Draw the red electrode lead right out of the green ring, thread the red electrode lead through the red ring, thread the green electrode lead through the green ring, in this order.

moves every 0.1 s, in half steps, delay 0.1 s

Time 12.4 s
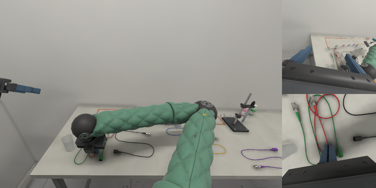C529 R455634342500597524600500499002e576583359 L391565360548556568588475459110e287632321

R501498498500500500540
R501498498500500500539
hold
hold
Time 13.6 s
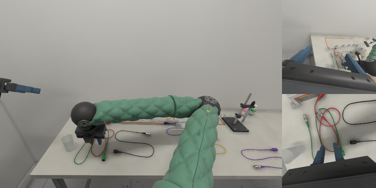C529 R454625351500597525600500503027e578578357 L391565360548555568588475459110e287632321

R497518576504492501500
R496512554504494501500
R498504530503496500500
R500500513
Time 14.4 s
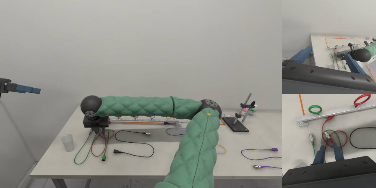C529 R453628367498596527600500509027e579580357 L391565360548556568588475459110e288632322

R503500500500496500488
R504500501500490500500
R506502502500484500500
R506504502497480500500
R506504505497478500500
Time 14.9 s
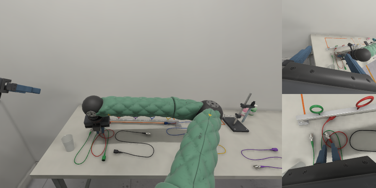C529 R453629368496596527599500516015e581581356 L391565360548556568588475459110e288632322

R506504505498478499500
R506504505498478499500
R506504505497478500500
R506504505497478500500
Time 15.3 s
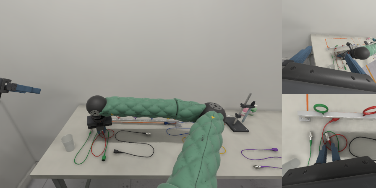C529 R454630369493597524595499532015e584582354 L391565360548556568588475459110e288632322

R507504504500480500500
R506506502500482500500
R505508504500486500500
R503512503500492500500
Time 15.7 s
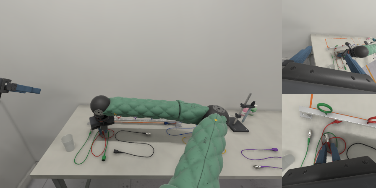C529 R455632370489597521588500547015e586584352 L391565360548556568588475459110e288632322

R501516498e500508500
R501510498
hold
hold
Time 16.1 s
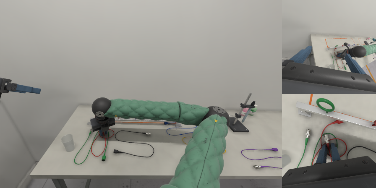C529 R456635371489597521587500550015e587585351 L391565360548556568588475459110e288632322

R501498498499500502484
hold
R501498498500500500500
hold
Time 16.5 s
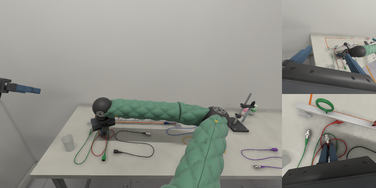C529 R456635371488597520587500550006e587586351 L391565360548556568588475459110e288632322

hold
hold
R506482500
R512464502
R522442508500504500500
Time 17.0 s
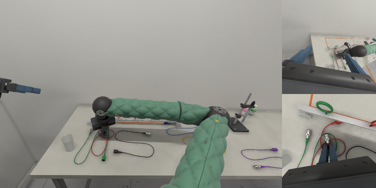C529 R456633371488597520587500550006e587585351 L391565360548556568588475459110e288632322

R532426511500510500500
R540442515498520499500
R547466519498530499500e522480480
R544486519498536499500
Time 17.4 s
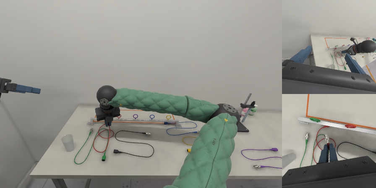C529 R464621375491597521592500539005e592579347 L391565360548555568588475459110e288632322

R541498516498536499500
R538502514498534499500
R534502513500532500500
R526500509500524500500
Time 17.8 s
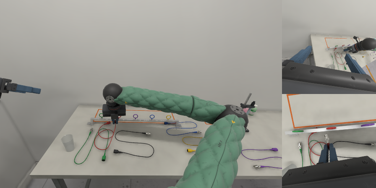C529 R472620378497598521599500514005e596577343 L391565360548556568588475459110e288632322

R516500506500514500500
R507498501500506500500
R503498500
hold
